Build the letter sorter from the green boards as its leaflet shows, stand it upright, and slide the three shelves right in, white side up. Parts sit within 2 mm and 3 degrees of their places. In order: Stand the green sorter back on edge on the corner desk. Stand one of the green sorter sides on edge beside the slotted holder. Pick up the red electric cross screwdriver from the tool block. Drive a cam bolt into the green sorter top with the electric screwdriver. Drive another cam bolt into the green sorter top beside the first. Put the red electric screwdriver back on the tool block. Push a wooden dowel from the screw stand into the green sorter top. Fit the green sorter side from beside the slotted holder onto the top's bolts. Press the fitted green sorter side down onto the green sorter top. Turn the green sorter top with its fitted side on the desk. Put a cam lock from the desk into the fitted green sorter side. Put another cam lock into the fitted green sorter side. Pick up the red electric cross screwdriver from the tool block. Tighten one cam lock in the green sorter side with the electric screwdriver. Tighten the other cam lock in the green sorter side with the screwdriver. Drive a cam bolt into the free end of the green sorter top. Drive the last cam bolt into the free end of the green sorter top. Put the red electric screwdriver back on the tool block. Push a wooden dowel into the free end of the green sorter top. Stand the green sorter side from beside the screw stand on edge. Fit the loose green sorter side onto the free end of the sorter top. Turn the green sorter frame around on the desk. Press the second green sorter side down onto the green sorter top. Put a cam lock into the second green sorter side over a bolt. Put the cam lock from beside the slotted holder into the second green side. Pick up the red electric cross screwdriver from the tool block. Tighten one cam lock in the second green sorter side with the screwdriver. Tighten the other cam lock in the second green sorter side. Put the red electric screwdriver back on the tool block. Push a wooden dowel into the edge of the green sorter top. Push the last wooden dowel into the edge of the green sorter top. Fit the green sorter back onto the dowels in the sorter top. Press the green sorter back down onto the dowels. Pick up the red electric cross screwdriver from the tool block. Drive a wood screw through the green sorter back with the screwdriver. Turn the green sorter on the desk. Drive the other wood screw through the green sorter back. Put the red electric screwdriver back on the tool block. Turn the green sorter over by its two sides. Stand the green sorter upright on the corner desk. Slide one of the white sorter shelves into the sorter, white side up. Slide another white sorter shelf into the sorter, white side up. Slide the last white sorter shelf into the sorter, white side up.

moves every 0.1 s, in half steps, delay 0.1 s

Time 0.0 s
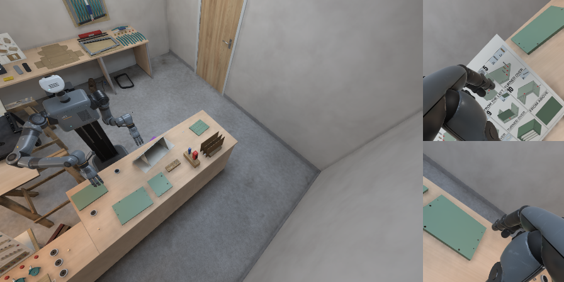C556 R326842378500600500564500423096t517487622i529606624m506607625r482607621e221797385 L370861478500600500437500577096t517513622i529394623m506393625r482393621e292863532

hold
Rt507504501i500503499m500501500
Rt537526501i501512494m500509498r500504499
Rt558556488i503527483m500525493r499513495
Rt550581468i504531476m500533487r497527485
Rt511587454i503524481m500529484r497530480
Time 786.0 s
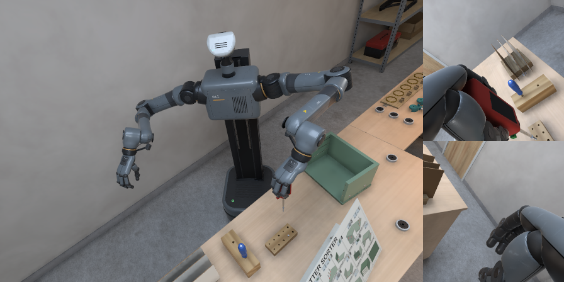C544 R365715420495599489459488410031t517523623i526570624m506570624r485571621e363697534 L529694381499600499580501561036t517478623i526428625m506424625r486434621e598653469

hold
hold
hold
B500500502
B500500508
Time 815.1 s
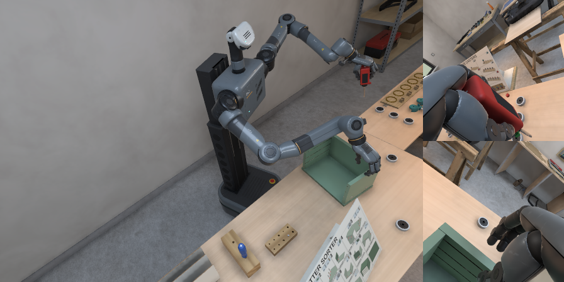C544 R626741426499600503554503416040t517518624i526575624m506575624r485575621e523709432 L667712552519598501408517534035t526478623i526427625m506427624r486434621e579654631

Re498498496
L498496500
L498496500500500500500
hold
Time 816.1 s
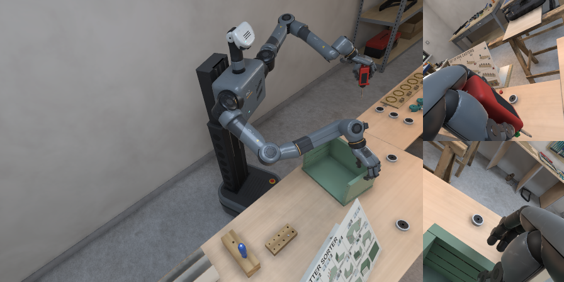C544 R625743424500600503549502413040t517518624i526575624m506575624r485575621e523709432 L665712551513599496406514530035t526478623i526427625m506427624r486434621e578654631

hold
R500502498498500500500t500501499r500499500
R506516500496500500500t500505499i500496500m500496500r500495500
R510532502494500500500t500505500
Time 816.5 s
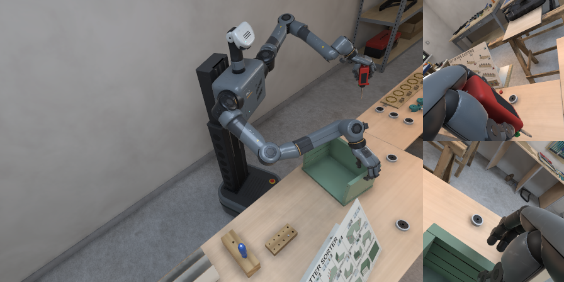C544 R626744423500600502549501413039t517519623i526575624m506575624r485575621e523709432 L665712551513599496406514530035t526478623i526427625m506427624r486434621e578654631

R506548502i500496500m500496500
R502558502t501509499i500495500
R498562500t500501500i500499500
R498560500t500508498i500496499m500498499
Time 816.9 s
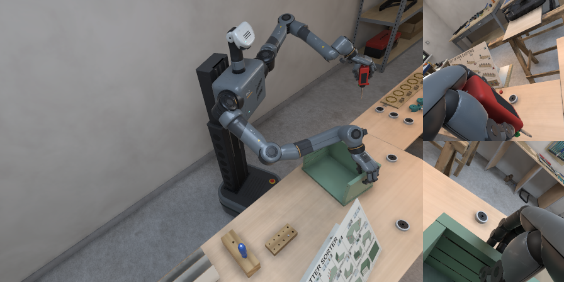C544 R627757423500600499549500413026t517527623i525568624m506571624r485570621e523713436 L665712552513599496406514530035t526478623i526427625m506427624r486434621e578654631

R498548502t499496500i500502500m500499500
R498536500t500496501 Lt500454479
R498518500t500495501
hold
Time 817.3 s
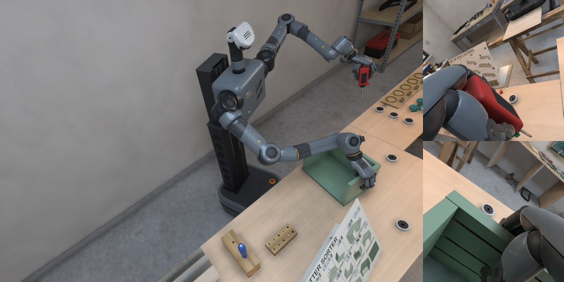C544 R627765423500600499549499413029t517524623i526570624m506570624r485570621e523716437 L665712551513599496406514530035t525478623i526427625m506427624r486434621e578654631

R498500500
hold
Rt500503500i500498500m500498500r500496500
Rt500505500i500496500m500496500r501494500
Rr501494500
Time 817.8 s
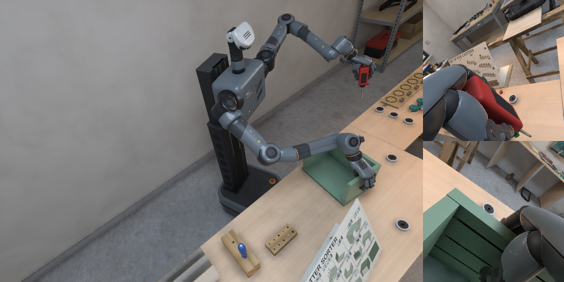C544 R627765424500600499549499413026t517526623i525568624m506568624r486567621e523716437 L665712551513599496406514530035t525478623i526427625m506427624r486434621e578654631

Rt500504500i500496500m500496500r501494499
Rt500503500i500496500m500496500r501494499
Rt500503500i500496500m500496500r501494500
Rt500504500i500496500m500496500r500500499
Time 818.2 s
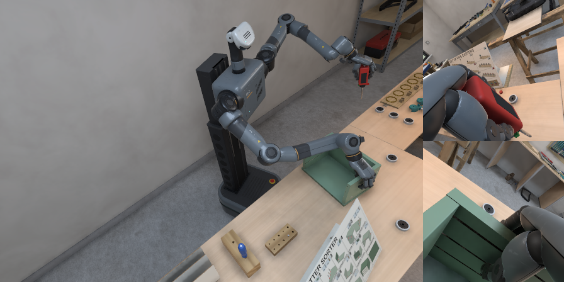C544 R627765423500600499549499413016t517530623i525563624m506563624r486561621e523716437 L665712551513599496406514530035t525478623i526427625m506427624r486434621e578654631

Rt500504500i500496500m500496500r500501500
Rt500499500i500496500m500501500
Rt501508498i500496499m500498499r500499500
Rt503527489i499486494m500492496r500496498
Rt506541478i498477489m500486494r501493497 Lt503454479
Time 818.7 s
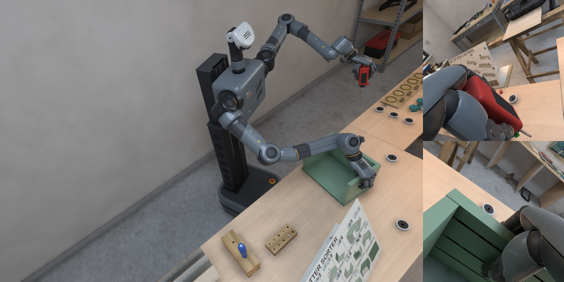C544 R627765423500600499549499413014t517532624i525561625m506562624r486562621e523716437 L665712551513599496406514530035t525478623i526427625m506427624r486434621e578654631

Rt507544473i498474487m500485493r501493497
Rt507543474
Ri498474487
hold
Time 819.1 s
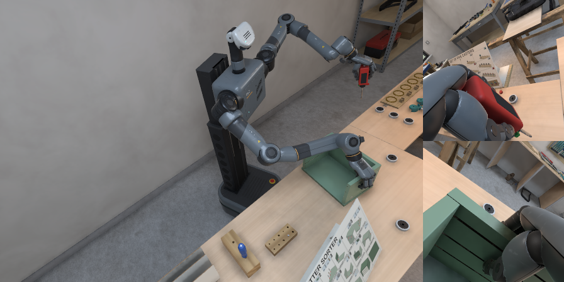C544 R627765424500600499549499413009t516535623i525560624m506561624r486561620e523716437 L665712551513599496406514530035t526478623i526427625m506427624r486434621e578654631

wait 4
R500498500500498500500
R502498502500490500500
R506498506500480500500
R508498508500470500500e490492484
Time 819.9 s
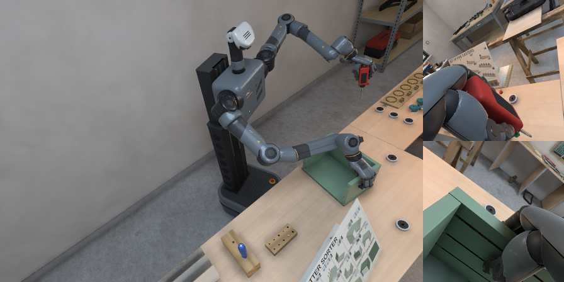C544 R628765424500600499556499417009t517535623i525561624m506561624r486560620e522716436 L665712551513599496406514530035t526478623i526427625m506427624r486434621e578654631

R508498510500466500500e488490480 L498498502
R508498512502464500500i498471486r500497499
R508498512502464500500
R508498512500464500500
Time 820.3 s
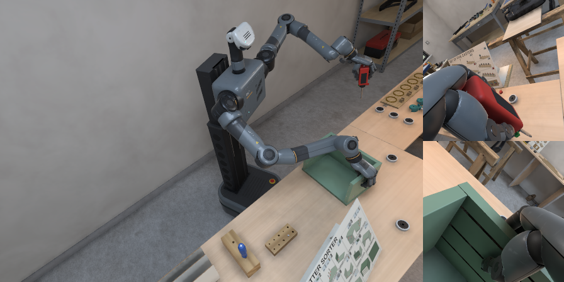C544 R629765425500600500575499434009t520536622i525563625m506559623r487556619e519714433 L665712551513599496406514530035t526478623i526427625m506427624r486434621e578654631

R508498512500462500500t503541475m500488494r500498500
R510498516500462500500
R512498520502462500500
R516498526502462500500t499541475i497468484m500491495r500498500
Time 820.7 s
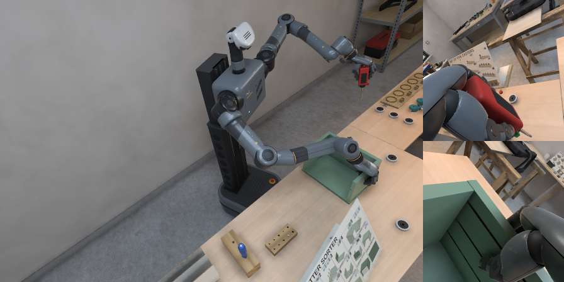C544 R632765428501600500590499455008t524536622i525564625m506556623r487555619e519713431 L665712551513599496406514530035t526478623i526427625m506427624r486434621e578654631

R520498534500462500500
R520498540500462500500i497469485m500493497r500498500
R518498542502462500500
R516498544502460500500t496541475r500498499
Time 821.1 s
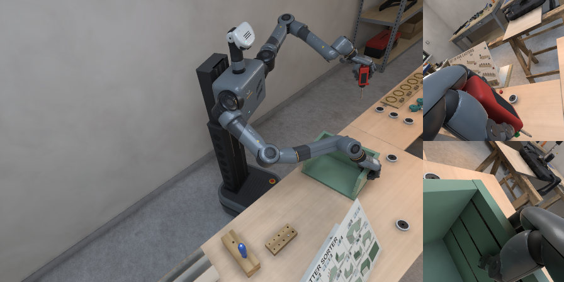C544 R636765435501600499597499476008t525536622i525565625m506556622r487553619e521712432 L665712552513599496406514530035t526478623i526427625m506427624r486434621e578654631

R512498546500460502500 L498496500
R508498544500460502500
R508498548502460500500t494541475m500494497r500499500e518482506
R504498546502460500500
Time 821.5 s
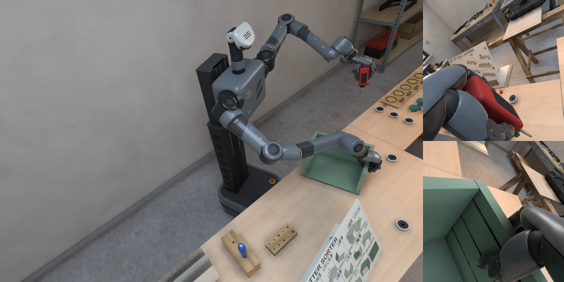C544 R640765444501600499600499503008t525536622i525565625m506555622r487551618e525710434 L665712552513599496406514530035t526478623i526427625m506427624r486434621e578654631

R500498546500460502500
R496498546500460502500t493541475i497468485r500499500
R494498548502460500500
R492498546502460500500t492541475
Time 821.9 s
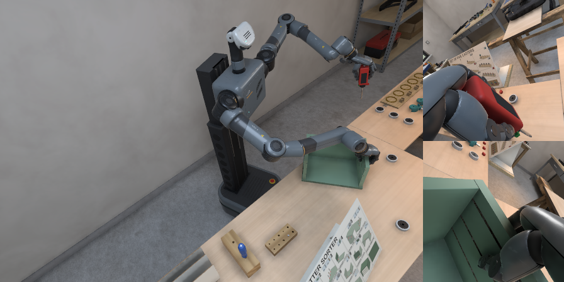C544 R640765456501600500595499532008t524536622i525565625m506556623r487550618e529707436 L665712552513599496406514530035t526478623i526427625m506427624r486434621e578654631

R490498546500458502500
R486498546500458502500t491541475m500494497r500501501
R484498544500460502500
R482498542500460502500
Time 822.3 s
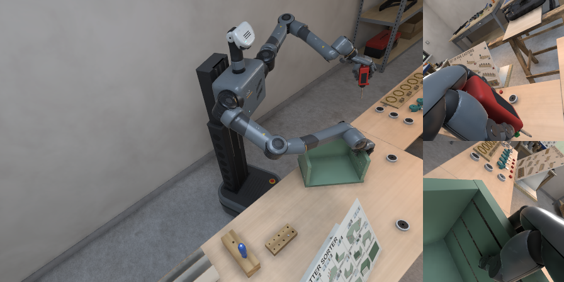C544 R638765466501600500583499556008t524536622i525565625m506556623r487551619e531707439 L665712552513599496406514530035t526478623i526427625m506427624r486434621e578654631

R478498542500460502500r500502501
R476498540500460502500
R474498538500460502500
R474498536500464502500
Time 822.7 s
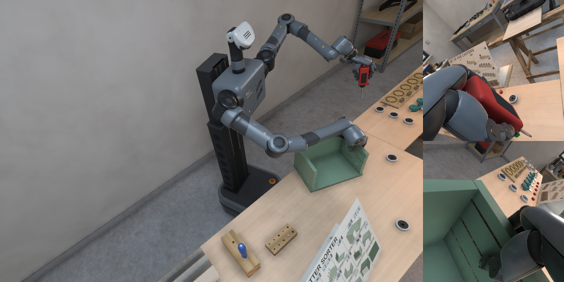C544 R634765475501600500566499575008t524536622i525565625m506556623r487552620e532707441 L665712552513599496406514530035t526478623i526427625m506427624r486434621e578654631

R476498532500472502500
R484498518500494502500
R492498506500516502500e490500486
R496498498500528500500t492540476i497467484m500493497e484500480
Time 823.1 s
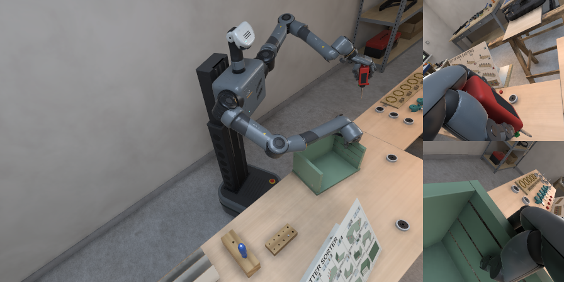C544 R631765480500600500565499576009t521536622i525565625m506558623r487553620e531708439 L665712552513599496406514530035t526478623i526427625m506427624r486434621e578654631

R498498498500530500500i497466483m500491497
R500498498500524500500m500490496r500497499
R500500498500518500500t496539477r501493497
R500500498500510502500
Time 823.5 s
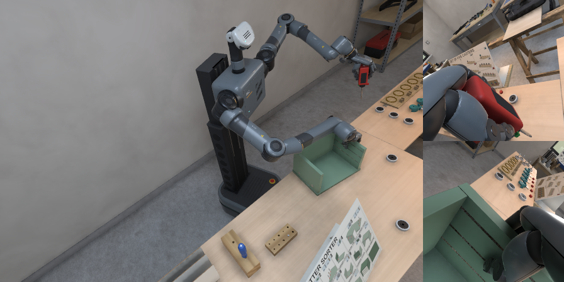C544 R631765480501600500579499561009t515535622i525563625m506560624r487557621e527709437 L665712552513599496406514530035t526478623i526427625m506427624r486434621e578654631

Ri497469484r501491496
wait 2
Rt498522491i499484494m500494498r500495498 L498496498
Rt501500500i500499500m500499500r500500501 L498494500500498500500
R500500496500498500500t500499500i500501500m500501500r500501500 L498494500500498502500
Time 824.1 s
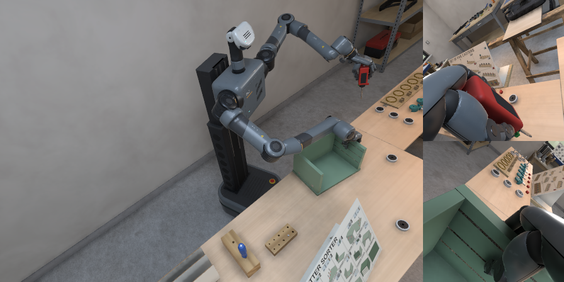C544 R631765480501600500580499560010t514534623i525562625m506560624r487557621e527709437 L665712552513599496406514530035t526478623i526427625m506427624r486434621e578654631

R498500496t499499500i500502500m500502500r500502500 L498494500500498502500
Rt499499500i500502500m500502500r500502499 L496492500
R498496498t499498500i500502500m500503500r500503500 L496490500500496500500
R498480500t501490500i501508500m500509500r499511500 L498492500500496502500
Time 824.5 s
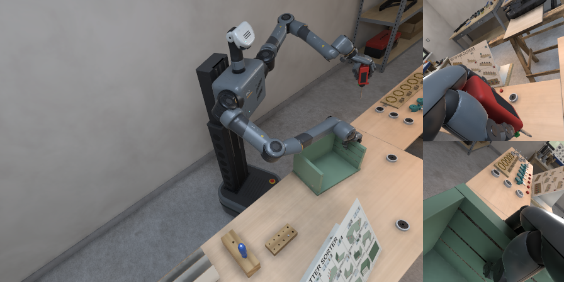C544 R631765479501600500580499560017t514532623i525566625m506563625r486560621e527709436 L665710552512599496405513528035t526478623i526427625m506427624r486434621e578654631

R498460500t501488500i501512499m500512500r499514500 L498492500500496502500
R500436500t502491500i501508499m500508500 L496490500500496502500
R498422498i500501500m500503500 L496490500500496502500
R488420484500506500500i500497500r500501500 L496488502500496502500
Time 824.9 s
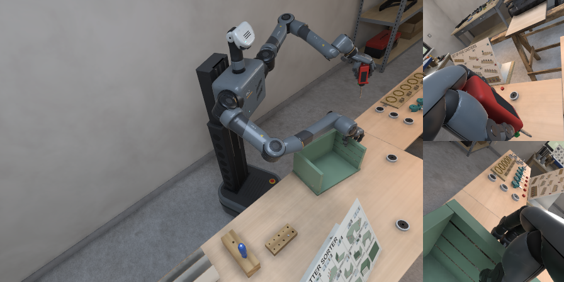C544 R631753479501600500580499561037t516521623i526576624m506574625r485573621e527704434 L664709552511599496404511525035t526478623i526427625m506427624r486434621e578654631

R474428466500514500500e472470458 L496488502500496502500
R453446440500524498500 L496488500500494502500
R437462421500532498500 L496488500500494502500
R429470411500536498500 L494486500500494504500
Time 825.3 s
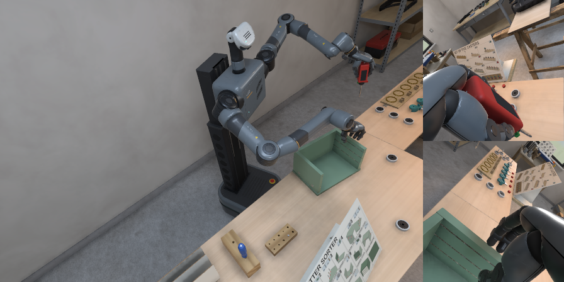C544 R624741470502600500587498549036t516520623i526573624m506573625r485573621e521700426 L664708553509600497403510521035t526478623i526427625m506427624r486434621e578654631

R429472411500536498500 L494486502500494504500
R431472413500536498500 L496486502500494502500
R431474413500536498500 L496488502500494502500
R429474411500536498500 L496488502500494504500
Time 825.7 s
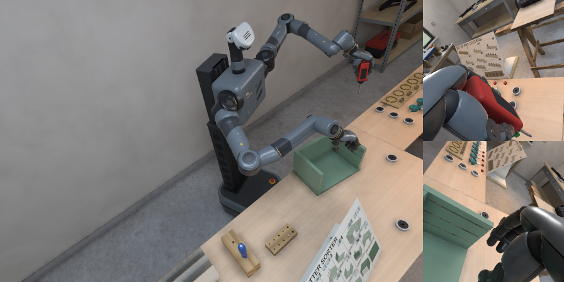C544 R607734448505600499598495520036t516520623i526573624m506573625r485573621e496698414 L663705553507600497402507516035t526478623i526427625m506427624r486434621e579654630

R429472409500536498500e408468479 L496488502500494504500
R429472409498536496500 L496490502500494502500
R429472411498536498500 L496490502500494502500
R431472411500536498500 L496490502500494502500
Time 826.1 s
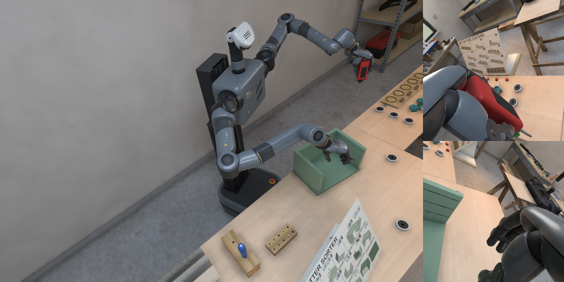C544 R593729430507600497600493495036t516520623i526573624m506573625r485573621e480693410 L662704553504600497401505512035t526478623i526427625m506427624r486434621e579653630

R431472411500536498500 L498490502500496502500
R431474413500536498500 L498490500500496502500
R431474413500536498500e430438513 L498490500500496502500
R431472411498536498500e434428519 L498492502
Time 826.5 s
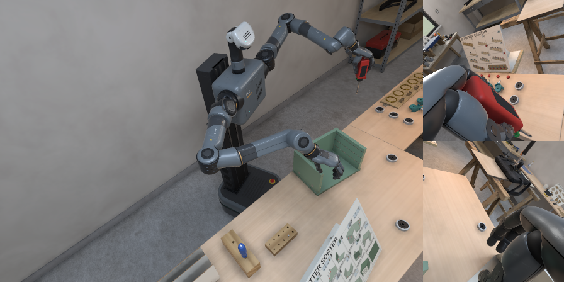C544 R577722408509600495593490465036t516520623i526573624m506573625r485573621e458679412 L662702553503600497400503508035t526478623i526427625m506427624r486434621e579653630

R431472411498536498500 L498494502500498502500
R431472413500536498500 L498494502500496502500
R431474415500536498500 L498494502
R437474419498534496500 L498494500500498500500
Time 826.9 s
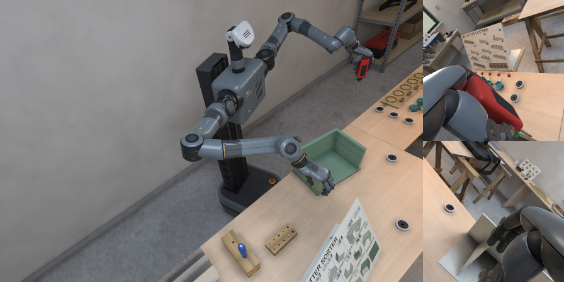C544 R563716390509599493582488444036t516520623i526573624m506573625r485573621e449667416 L662701554502600497400502506035t526478623i526427625m506427624r486434621e580652629

R443476428498530498500 L498494500500498500500
R458482446500522500500
R474490466500514500500 L500496502500498502500
R486496482
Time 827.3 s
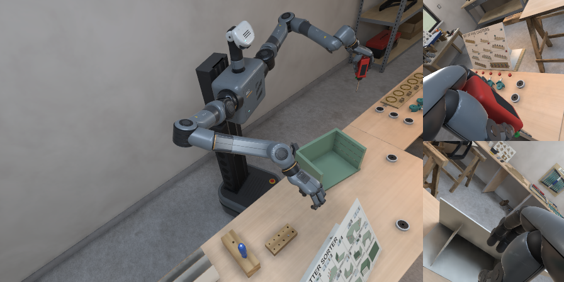C544 R552712376509599490568487428036t516520623i526573624m506573625r485573621e445652423 L661700554501600497400501505035t526478623i526427625m506427624r486434621e580652629

R494498494498502500500 L498496500500500500500
hold
hold
L500498500
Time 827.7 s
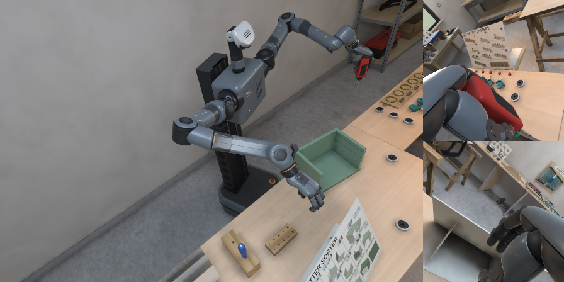C544 R552711375509599490567486427036t516520623i526573624m506573625r485573621e445651423 L661700554501600497400501505035t526478623i526427625m506427624r486434621e580652629

hold
B500500498
B500500493
B500500486
B500500477
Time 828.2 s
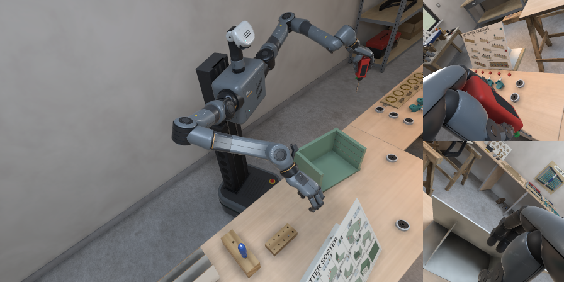C544 R551711375509599489567486427036t516520623i526573624m506573625r485573621e444651424 L662700553501600497400501506035t526478623i526427625m506427624r486434621e580652629

B500500470
R496500498 L498496496 B500500463
R496500498 B500500457
B500500451
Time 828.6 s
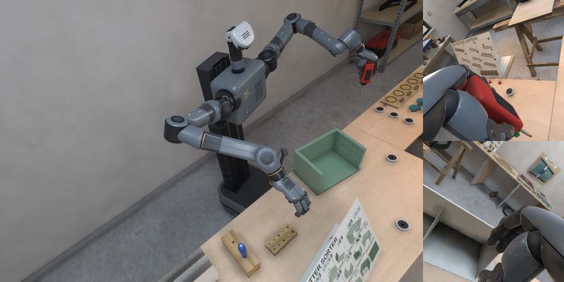C544 R534711369508599489559486421036t516520623i526573624m506573625r485573621e430651430 L662700535500600497401501516035t526478623i526427625m506427624r486434621e591652617

B500500445
L498496498 B500500440
R496500500 B500500435
B500500431
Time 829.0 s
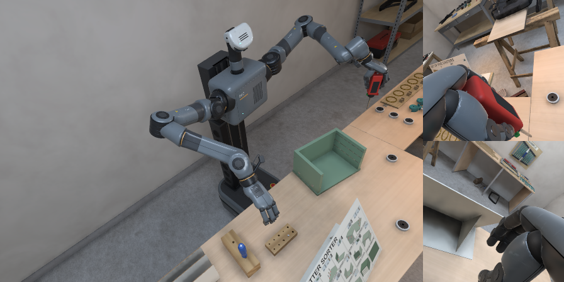C544 R503711365506599487544486411036t516520623i526573624m506573625r485573621e412650443 L659700506500600497405501533035t526478623i526427625m506427624r486434621e603652598

B500500427
L498498500 B500500423
R498498500 B500500419
B500500417
